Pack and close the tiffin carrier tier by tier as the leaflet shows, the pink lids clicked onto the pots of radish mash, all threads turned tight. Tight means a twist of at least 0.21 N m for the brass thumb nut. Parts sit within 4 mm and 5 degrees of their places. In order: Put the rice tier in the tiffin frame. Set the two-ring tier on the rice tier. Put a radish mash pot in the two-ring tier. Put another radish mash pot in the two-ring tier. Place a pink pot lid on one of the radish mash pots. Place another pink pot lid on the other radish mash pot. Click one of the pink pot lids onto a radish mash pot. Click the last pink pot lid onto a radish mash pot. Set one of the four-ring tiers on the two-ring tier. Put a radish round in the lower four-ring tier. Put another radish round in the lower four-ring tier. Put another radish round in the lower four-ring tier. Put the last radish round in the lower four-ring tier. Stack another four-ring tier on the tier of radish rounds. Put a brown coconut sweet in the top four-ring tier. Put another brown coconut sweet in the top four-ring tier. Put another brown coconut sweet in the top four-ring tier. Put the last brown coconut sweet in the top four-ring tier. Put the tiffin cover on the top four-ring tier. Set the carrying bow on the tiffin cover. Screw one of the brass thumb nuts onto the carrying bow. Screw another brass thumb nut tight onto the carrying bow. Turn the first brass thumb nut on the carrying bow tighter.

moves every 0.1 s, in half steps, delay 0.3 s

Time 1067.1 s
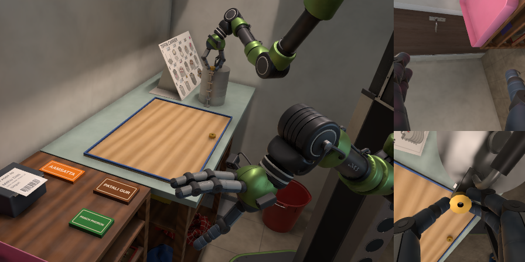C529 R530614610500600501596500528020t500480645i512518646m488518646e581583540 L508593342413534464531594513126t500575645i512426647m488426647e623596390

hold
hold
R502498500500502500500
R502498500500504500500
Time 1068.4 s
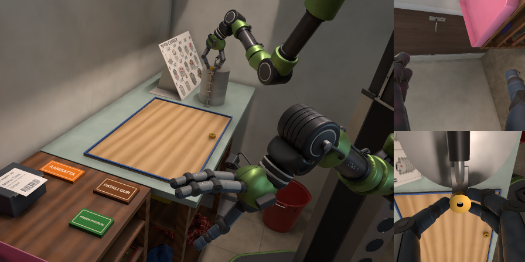C529 R530614610501600499594499465020t500480645i512517645m488518646e583587533 L508593342413534464531594513126t500575645i512426647m488426647e623596390

R502498498502470500500t500498500i500502500m500502500
R502498498500424500500t500498500i500502500m500502500
R502498498500396500500
R502498498500384502500t500499500
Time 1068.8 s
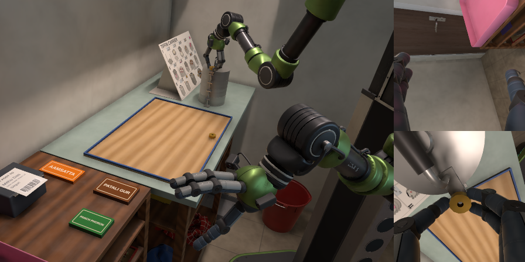C529 R530614610500600500573500432023t500479645i512519646m488520646e583589528 L508593342413534464531594513126t500575645i512426647m488426647e623596390

R502496498500382502500
R502496498498388502500t500499500i500499501m500498501
R500496500498424502500t500508498i500496499m500495499
R502496500498470502500t500520493i500487496m500486496
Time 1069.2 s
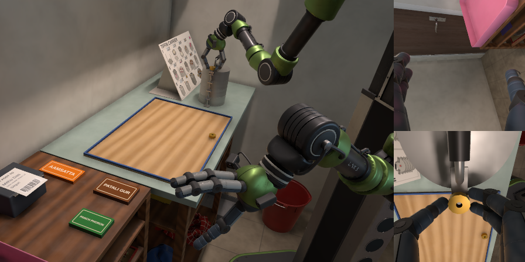C529 R531614610501600500599499483027t500476645i512520646m488521646e583587533 L508593342413534464531594513126t500575645i512426647m488426647e623596390

R502496500500530502500t500530486i500478491m500478491
R504496500500576500500t500523490i500483494m500482493
R504494500500604500500t500521491i500485494
R504494500500616500500t500519492i500486495m500484494
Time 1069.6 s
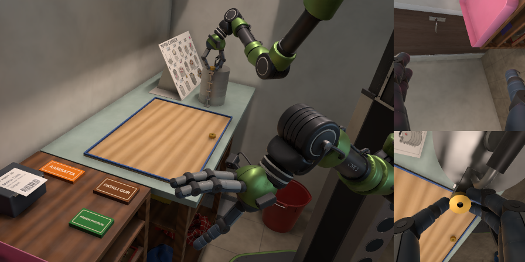C529 R530614610500600500598500522020t500480644i512517645m488518646e582584539 L508593342413534464531594513126t500575645i512426647m488426647e623596390

R504494500502620502500t500518493i500487496m500486495
R504494500504614502500t500513495i500490497m500489496
R504494498504578502500t500505499i500497499m500496499
R502494498502530502500t500499500i500501500m500501500
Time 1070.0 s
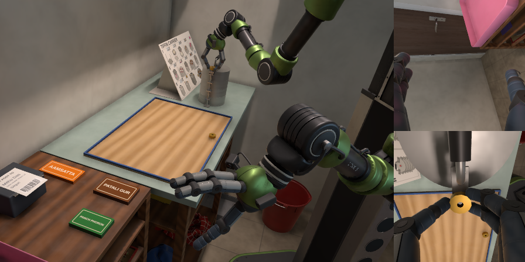C529 R530614610501600499594498465020t500481644i512517645m488518646e583587533 L508593342413534464531594513126t500575645i512426647m488426647e623596390

R502496498502472500500t500498500i500502500m500502500
R502496498500426500500
R502498498500396500500
R502498500500384502500
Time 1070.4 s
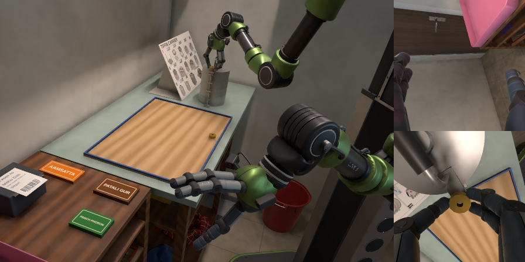C529 R530614610500600500574500432023t500478645i512518646m488519646e583589528 L508593342413534464531594513126t500575645i512426647m488426647e623596390

R502498500500382502500
R502496498500388502500t500499501i500502501m500501501
R502496498500424502500t500507498i500496499m500495499
R502496498498470502500t500519493i500486495m500485495
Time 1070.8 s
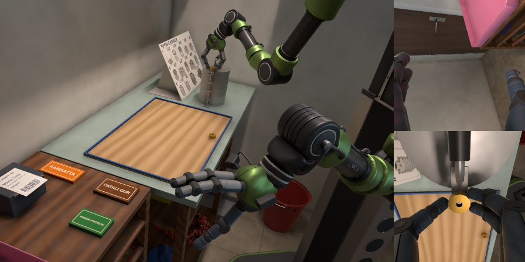C529 R531614610501600500599499483025t500477645i512519646m488520646e583587533 L508593342413534464531594513126t500575645i512426647m488426647e623596390

R502496500498530502500t500529485i500477490m500477490
R504496500500576500500t500527486i500479491
R504496500500604500500t500525489i500481493m500479492
R504496500502616500500t500523490m500480492
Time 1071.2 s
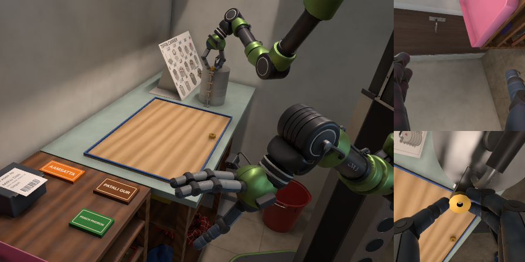C529 R530614610500600500598500522021t500480644i512517645m488518646e582584539 L508593342413534464531594513126t500575645i512426647m488426647e623596390

R504496500502618502500i500482493m500481492
R504496500502612502500t500517493i500487495m500486495
R502496500502578502500t500506498i500496499m500495499
R502496500502532502500t500499500i500501500m500501500
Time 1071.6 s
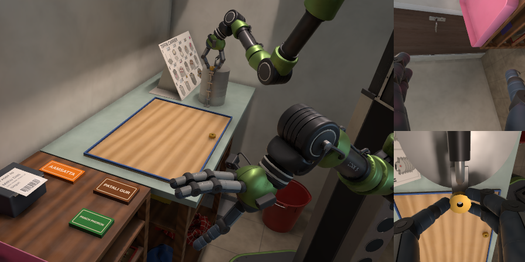C529 R530614610501600499594499465019t500480644i512516645m488517646e583587533 L508593342413534464531594513126t500575645i512426647m488426647e623596390

R502496498502472500500t500498500i500502500m500502500
R502496498502424500500
R502498498500396500500
R502498500500384502500
